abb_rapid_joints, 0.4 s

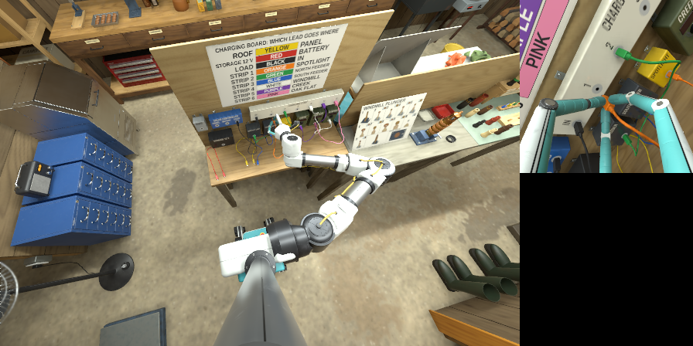R joints 74 69 -91 134 13 -66 -96, 643 -251 247, 87 0 -49, -49 0 -87, 7, tips 0 -7 197, 10 5 198, -10 5 198. Torso joints 428. Base. Camera 38 -23 1048, 37 -9 -93, -24 -97 0
MoveAbsJ [74.5,68.7,-91.3,133.8,13.1,-65.8,-95.6], vmax, fine, tool0;
g_MoveTo 6.9;
Set_thumb [0.0,-7.3,196.9];
Set_index [9.6,4.9,198.3];
Set_middle [-10.5,4.7,198.2];
Set_torso [427.6];
Set_base [0.0,0.0,0.0];

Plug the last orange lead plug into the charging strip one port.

MoveAbsJ [74.2,68.5,-91.3,133.6,12.2,-65.6,-95.2], vmax, fine, tool0;
g_MoveTo 10.2;
Set_thumb [0.0,3.5,192.9];
Set_index [-15.3,-4.4,187.3];
Set_middle [14.0,-4.4,188.2];
Set_base [0.1,0.0,0.0];
